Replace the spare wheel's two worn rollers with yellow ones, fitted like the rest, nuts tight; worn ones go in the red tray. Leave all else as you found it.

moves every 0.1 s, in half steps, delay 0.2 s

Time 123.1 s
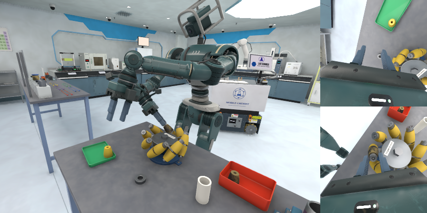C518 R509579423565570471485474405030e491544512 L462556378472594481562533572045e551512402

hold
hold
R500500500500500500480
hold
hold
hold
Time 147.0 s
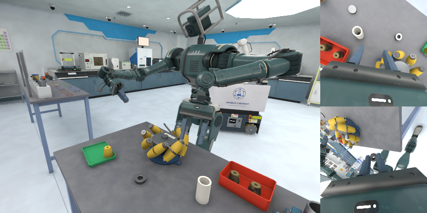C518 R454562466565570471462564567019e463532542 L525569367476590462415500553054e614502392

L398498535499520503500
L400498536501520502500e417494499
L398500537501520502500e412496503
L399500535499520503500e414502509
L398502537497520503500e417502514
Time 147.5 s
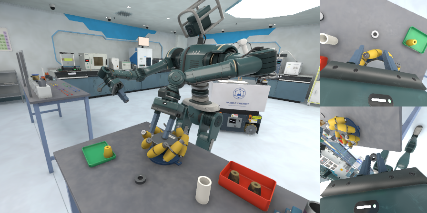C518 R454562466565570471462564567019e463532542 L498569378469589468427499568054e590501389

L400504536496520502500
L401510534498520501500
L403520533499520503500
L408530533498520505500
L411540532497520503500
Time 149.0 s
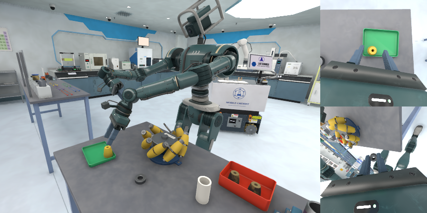C518 R454562466565570471462564567019e463532542 L446588397455587478457500590054e543516409

hold
L500506500
L500512500
L498520501
L498528501
L501536502
L502538499
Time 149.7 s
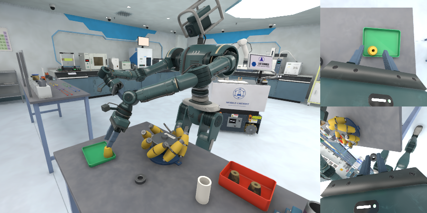C518 R454562466565570471462564567019e463532542 L446591397455587478457500590054e542517410

L500534500
L500528500
L500520500
L500512500
hold
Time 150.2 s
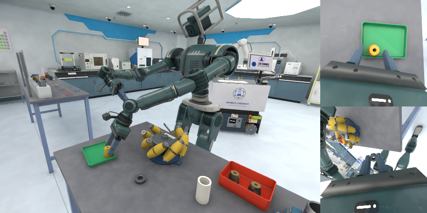C518 R454562466565570471462564567019e463532542 L447600397455587478457500590054e541523413

hold
L500500500500500500470
hold
hold
hold
hold
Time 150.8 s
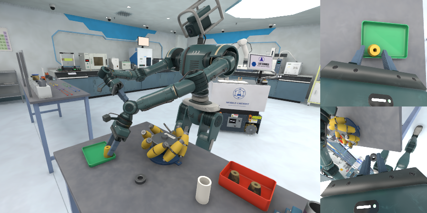C518 R454562466565570471462564567019e463532542 L446601397455587478457500590044e540524414

hold
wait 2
L500492500
L500482500
L503464501499500498500
L506448504498502494500
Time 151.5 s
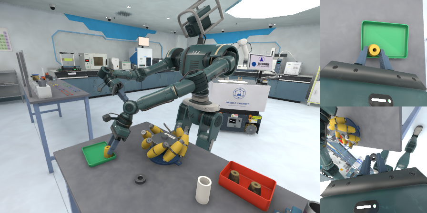C518 R454562466565570471462564567019e463532542 L447601397455587478457500590033e541524414

L514430507495506489500
L522418515495508483500e505440481
L532410519492510477500e502430484
L540410526490512472500
L550416531491514469500
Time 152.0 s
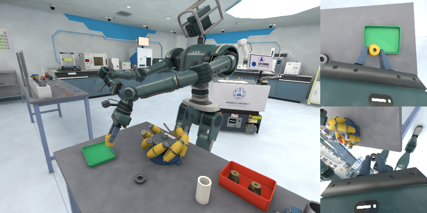C518 R454562466565570471462564567019e463532542 L449585399461589477460506592033e543513409

L558422538493514468500
L567438543494514470500
L578454549493516468500
L587478554495516467500
L590498557497514467500
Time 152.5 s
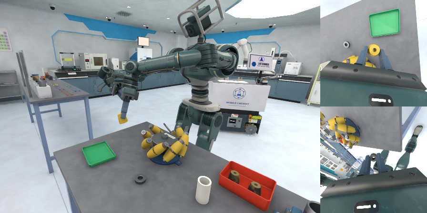C518 R454562466565570471462564567019e463532542 L464563407482594472477523594033e546496406

L590516557498514466500
L587528556499514468500
L583538551500514470500
L574540540502512473500e496506502
L558536527502508480500e498506501
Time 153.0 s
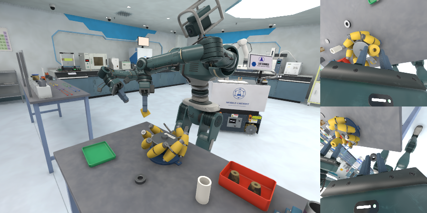C518 R454562466565570471462564567019e463532542 L488563422506595469499531595033e549492404

L539528516502504488500e503510497
L524518505500502496500
L513510499
hold
hold
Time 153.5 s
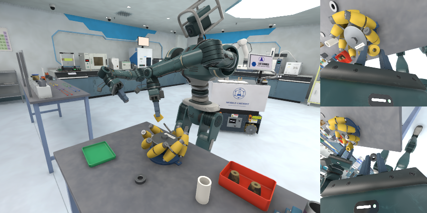C518 R454562466565570471462564567019e463532542 L502571428518593469510530595033e549495403

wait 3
L502502499
L504504498
L506506499
L508508499
L509512496500502500500
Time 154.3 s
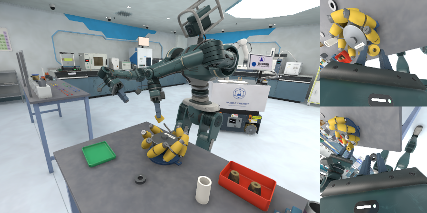C518 R454562466565570471462564567019e463532542 L502572428518593469510530595033e550495403

L513514494
L517516493
L518518492
L520522491
L524526490
